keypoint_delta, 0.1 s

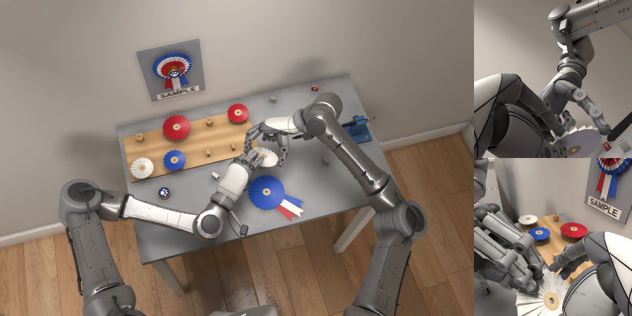R 68 1209 568, -26 85 -47, -87 1 50, 83, tips 11 1 134, 25 101 136, 7 101 135, -11 46 62. L 45 1194 541, 42 55 72, -27 83 -48, 4, tips 17 -39 134, 26 -60 136, 7 -59 135, -11 -47 60. Base. Camera 1328, -1 91 42, 100 1 0

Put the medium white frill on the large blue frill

R500500500487500507513500493t499508501i500498501m500495500r500500500 L500500500499504498501497503t500503500i500497500m500497500r500500500 B500500500
